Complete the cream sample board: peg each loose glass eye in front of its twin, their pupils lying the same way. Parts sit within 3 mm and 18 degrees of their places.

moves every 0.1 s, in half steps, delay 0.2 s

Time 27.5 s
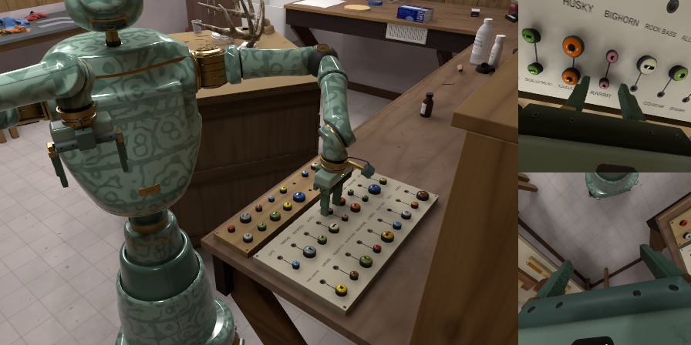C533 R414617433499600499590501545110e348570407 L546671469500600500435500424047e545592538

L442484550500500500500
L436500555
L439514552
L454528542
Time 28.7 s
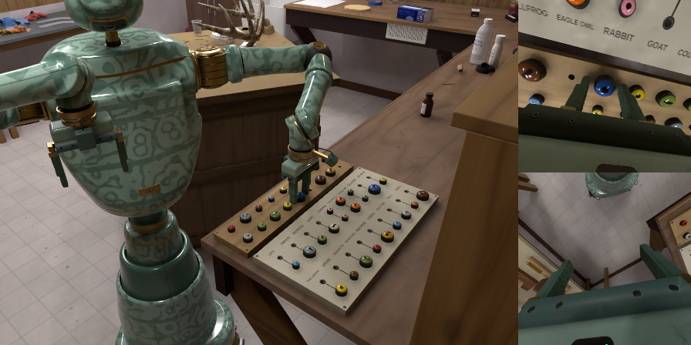C533 R414617433499600499590501545110e348570407 L527673486500600500435500424047e543595553

L501498502500500500461
hold
hold
L498490501
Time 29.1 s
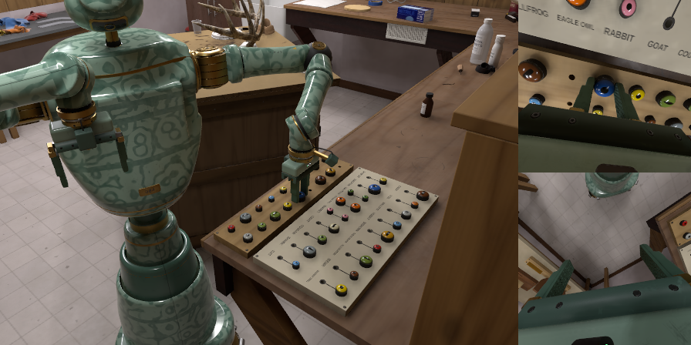C533 R414617433499600499590501545110e348570407 L527673486500600500435500424033e543595553

L497472499
L505460502
L518454508
L540460514
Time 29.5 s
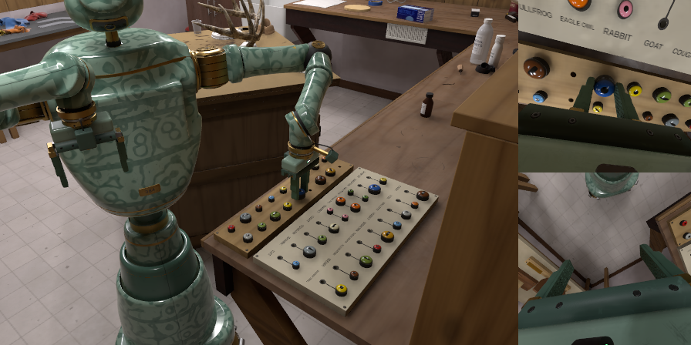C533 R414617433499600499590501545110e348570407 L527669485500600500435500424033e543594553

L564472520
L581484526
L593494530
L599500532
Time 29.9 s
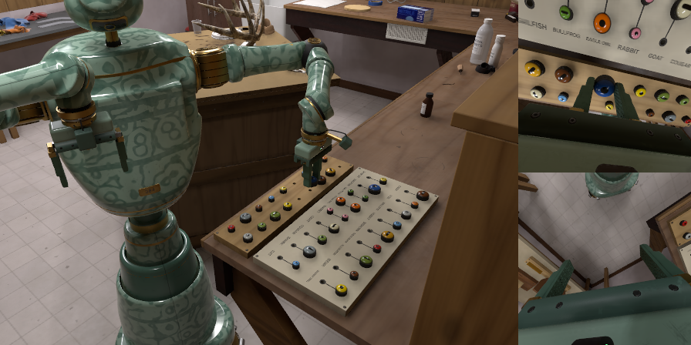C533 R414617433499600499590501545110e348570407 L538662489500600500435500424033e541594560

L599500532499500498500
L594504532
L586510529
L571518522
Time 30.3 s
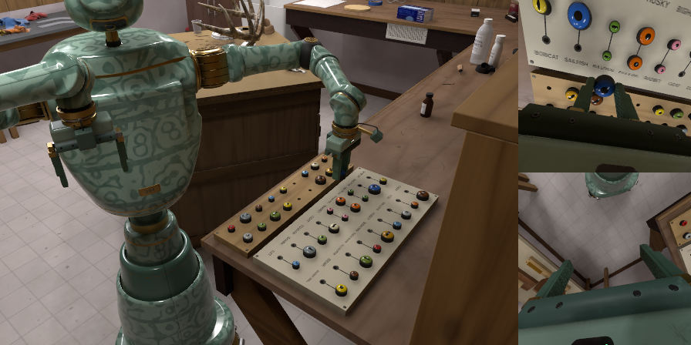C533 R414617433499600499590501545110e348570407 L556662495499600500435500424033e539595565

L546526514
L526528507499500498500
L510524503
L503514501
